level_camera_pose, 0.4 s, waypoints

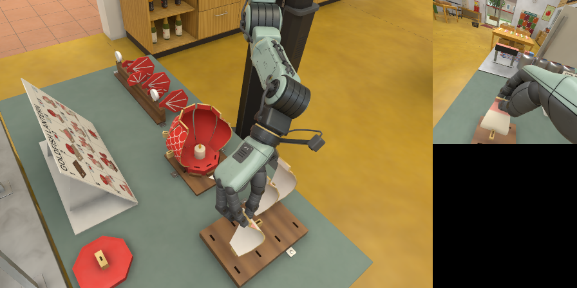R 92 567 324, 13 94 -32, -88 -3 -47, 0, tips 19 46 148, 31 64 150, 8 66 150, -13 51 68. Base. Camera 1584, 4 73 68, 100 -6 0
R523642331513594468412497453000t500500500i500500500m500500500r500500500 B500500500

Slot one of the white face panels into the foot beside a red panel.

R518639353503594466403495477000t501512496i499494498m500495497r499501499
